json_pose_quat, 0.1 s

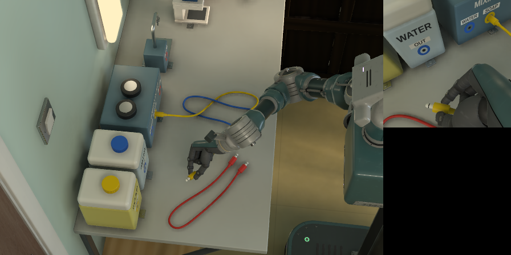R 521 -16 72, 28 61 -74, 71 -65 -27, 3, tips 15 33 124, 16 58 126, 7 44 64, -10 41 57, -22 41 52. Base. Camera 333 853 1736, 11 -52 -85, -99 -14 -4
{"arm": {"position": [0.521, -0.016, 0.072], "rotation": [0.255, -0.872, -0.330, -0.258], "gripper": 0.003, "thumb": [0.015, 0.033, 0.124], "index": [0.016, 0.058, 0.126], "middle": [0.007, 0.044, 0.064], "ring": [-0.010, 0.041, 0.057], "little": [-0.022, 0.041, 0.052]}, "base": [0.000, 0.000, 0.000]}

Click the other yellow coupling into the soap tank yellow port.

{"arm": {"position": [0.534, 0.009, 0.074], "rotation": [0.273, -0.899, -0.213, -0.268], "gripper": 0.000, "thumb": [0.018, 0.045, 0.120], "index": [0.018, 0.045, 0.121], "middle": [0.007, 0.045, 0.063], "ring": [-0.010, 0.042, 0.056], "little": [-0.022, 0.041, 0.051]}}
